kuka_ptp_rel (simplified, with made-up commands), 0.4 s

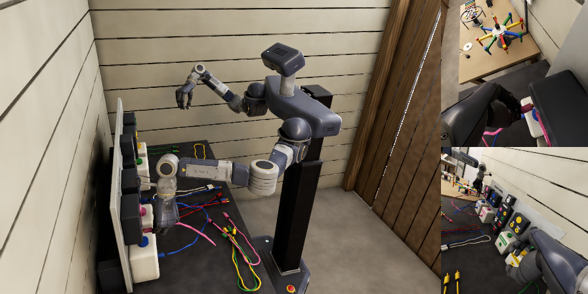R joints 86 73 -45 79 111 -98 -37, 405 -428 335, 13 33 -94, 76 58 31, 24, tips 15 27 124, 24 66 125, 6 67 126, -10 40 66, -21 39 59. L joints 42 97 -90 58 80 -89 120, 628 352 234, 29 -36 -89, 12 -90 41, 0, tips 14 -39 125, 23 -55 126, 6 -53 126, -10 -43 56, -22 -42 51. Torso joints 603. Base. Camera 620 1152 1014, -22 -83 -51, -97 25 2

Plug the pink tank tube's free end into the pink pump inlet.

R: PTP_REL {A1 -0.34, A2 0.07, A3 -0.16, A4 -0.39, A5 -0.17, A6 0.14, A7 -0.12}
L: PTP_REL {A1 -2.93, A2 -0.43, A3 -0.06, A4 -4.28, A5 -0.43, A6 0.14, A7 -1.37}
L: SET_thumb({thumb_x 0.6, thumb_y -0.9, thumb_z -1.2})
L: SET_index({index_x -0.2, index_y 0.9, index_z -0.1})
L: SET_middle({middle_x -0.2, middle_y 0.8, middle_z -0.6})
SET_base({forward -0.1, left 0.0, turn_left 0.06})
